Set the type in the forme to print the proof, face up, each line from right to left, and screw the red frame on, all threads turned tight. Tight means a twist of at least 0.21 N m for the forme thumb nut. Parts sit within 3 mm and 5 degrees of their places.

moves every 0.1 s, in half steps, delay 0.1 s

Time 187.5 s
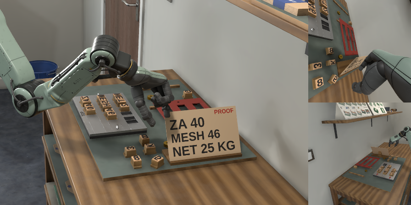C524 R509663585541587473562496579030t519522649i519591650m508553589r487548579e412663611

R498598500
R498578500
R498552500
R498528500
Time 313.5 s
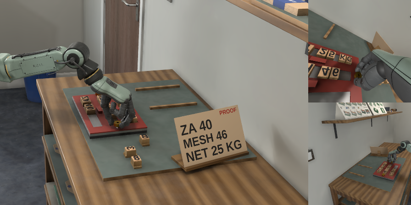C524 R476689632503600500599497490017t520538648i531574650m507574649r486552567e360648645

R505504461500456500500i499499500
R530504482500454502500t499497501i499496499m500503501
R535500521500460500500i500497499m500502500
R507498566500474500500t500496500i500501500m500503500r500499503
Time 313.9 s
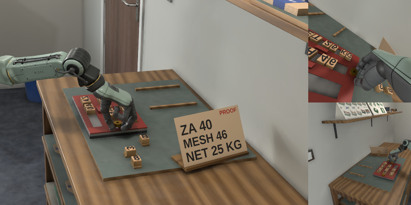C524 R478690627503600501598497520019t519538648i531577650m507575649r486552567e367648642

R469500571500488500500i500502500r500498506
R447500538502496500500t511503500
R459498483t510508499
R497500432t502503500r500499503
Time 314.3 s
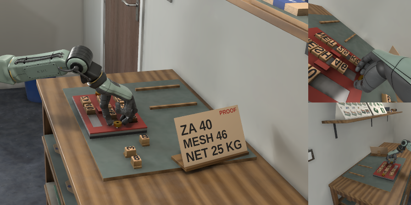C524 R474690637503600501595497532027t518532649i531578650m508578649r486550572e364648643

R529504421t499501500m500492498r500499503
R547504459m500489497
R537502517i498492499m500497500
R503498568i499498499m500501500r500500501
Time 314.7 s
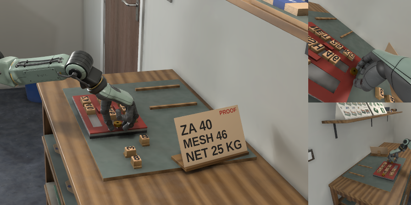C524 R479690627503600502595497532025t520534649i531580650m508577649r486549576e370647640

R470498573i499500500r500499503
R449498537t508505500i500501500
R461498481t506507499
R498502430t501502499
